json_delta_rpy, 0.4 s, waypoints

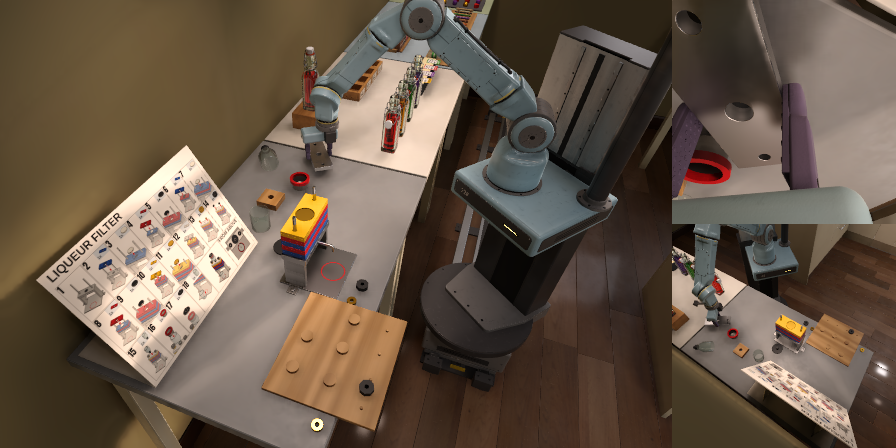R 467 -369 899, -1 0 -100, -97 25 1, 55. Base. Camera 1024 636 1689, -37 -62 -69, -87 50 1

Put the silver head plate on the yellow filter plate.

{"arm": {"position": {"x": 97.1, "y": 82.1, "z": 71.2}, "rotation": {"roll": -0.2, "pitch": -0.2, "yaw": -10.5}, "grip": 0.63}, "base": {"forward": 0.2, "left": 0.2, "turn_left": 0.0}}
